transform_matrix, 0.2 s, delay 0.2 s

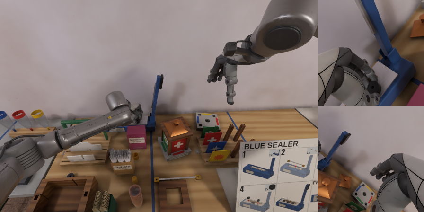R 509 -238 410, 0 0 -100, 100 0 0, 104, tips 9 -10 133, 25 112 135, 7 113 135, -11 113 131. L 717 59 84, -1 0 -100, -91 42 1, 18, tips 16 -34 133, 26 -70 135, 6 -68 134, -11 -44 65. Base. Head -6 40. Camera 141 -9 669, 76 -7 -65, -10 -100 0
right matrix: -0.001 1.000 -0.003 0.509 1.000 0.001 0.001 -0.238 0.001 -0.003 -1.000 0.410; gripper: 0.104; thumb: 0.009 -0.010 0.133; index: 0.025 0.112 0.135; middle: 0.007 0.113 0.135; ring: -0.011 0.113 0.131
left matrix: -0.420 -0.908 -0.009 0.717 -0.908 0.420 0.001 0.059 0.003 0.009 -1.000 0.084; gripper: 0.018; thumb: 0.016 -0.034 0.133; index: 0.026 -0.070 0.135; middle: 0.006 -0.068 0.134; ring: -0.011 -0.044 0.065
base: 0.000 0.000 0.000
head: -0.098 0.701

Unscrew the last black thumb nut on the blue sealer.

right matrix: -0.001 1.000 -0.002 0.509 1.000 0.001 0.000 -0.238 0.000 -0.002 -1.000 0.410
left matrix: 0.401 -0.916 0.001 0.717 -0.916 -0.401 0.000 0.056 0.001 -0.001 -1.000 0.085; gripper: 0.003; thumb: 0.017 -0.052 0.127; index: 0.025 -0.061 0.132; middle: 0.007 -0.061 0.132; ring: -0.011 -0.045 0.061
